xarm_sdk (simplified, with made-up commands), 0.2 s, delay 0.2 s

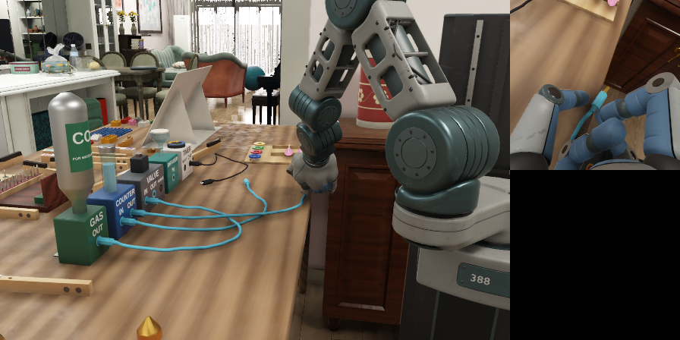R -194 -371 13, -70 -21 -68, 2 95 -31, 19, tips 0 -24 157, 21 0 125, 0 14 158, 23 0 99. Base. Camera 850 -118 380, -89 -35 -29, -37 93 0
arm.set_servo_cartesian([-193.9, -371.1, 13.4, -155.5, -41.7, 161.9])
arm.set_gripper_position(102)
arm.move_thumb(0.0, -24.3, 157.3)
arm.move_index(21.0, 0.0, 124.5)
arm.move_middle(0.0, 13.9, 157.9)
arm.move_ring(23.4, 0.0, 98.5)
base.move(0.0, 0.0, 0.0)

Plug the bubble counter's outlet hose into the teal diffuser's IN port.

arm.set_servo_cartesian([-202.6, -371.1, 10.9, -146.5, -38.9, 156.0])
arm.set_gripper_position(100)
arm.move_thumb(0.0, -24.7, 157.3)
arm.move_index(21.2, 0.0, 124.8)
arm.move_middle(0.0, 14.3, 158.6)
arm.move_ring(23.7, 0.0, 97.9)
base.move(0.1, 0.0, 0.0)
